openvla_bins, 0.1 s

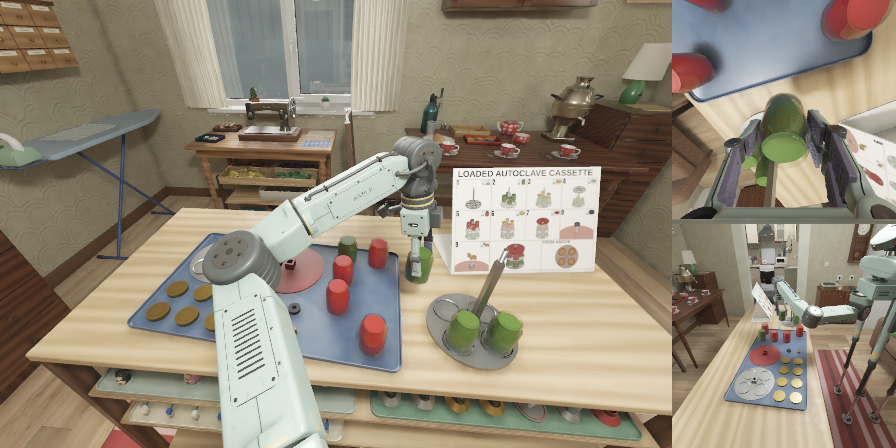R 193 84 617, 18 86 48, 44 -51 74, 57. Base. Camera 560, 0 -82 -57

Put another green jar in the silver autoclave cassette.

143 140 126 128 139 136 101 128 128 128
